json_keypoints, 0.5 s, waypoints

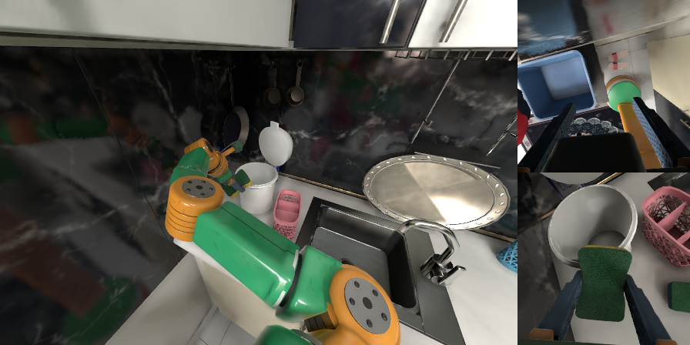R 464 -415 192, 6 -58 -81, -90 31 -29, 52. L 420 182 300, 0 0 -100, 0 -100 0, 80. Camera 112 -71 575, 49 -66 -57, -80 -60 0
{"right": {"points": [456.3, -345.6, 289.2, 496.7, -426.2, 202.2, 431.4, -403.5, 180.9]}, "left": {"points": [420.2, 182.5, 419.6, 420.0, 132.4, 299.7, 419.7, 232.4, 299.6]}}

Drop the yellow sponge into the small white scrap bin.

{"right": {"points": [437.5, -421.9, 277.6, 498.1, -513.0, 216.7, 430.2, -516.8, 196.3]}, "left": {"points": [419.5, 181.9, 419.9, 419.4, 131.8, 300.0, 419.1, 231.8, 299.9]}}
